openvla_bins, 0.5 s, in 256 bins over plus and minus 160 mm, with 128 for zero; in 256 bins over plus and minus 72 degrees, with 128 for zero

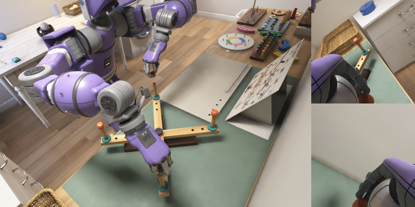R 9 168 537, 9 72 68, 67 46 -58, 17, tips 15 31 124, 23 62 125, 6 64 125, -10 43 56. L -12 -139 856, 10 70 71, 60 -61 52, 18, tips 15 -31 124, 24 -64 125, 6 -64 125, -10 -43 56. Base. Camera 736, -10 -71 -70

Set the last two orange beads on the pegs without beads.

129 146 148 130 132 124 6 128 128 128 128 128 128 128 128 128 128 128 128 130 144 149 123 129 127 6 128 128 128 128 128 128 128 128 128 128 128 128 128 128 128
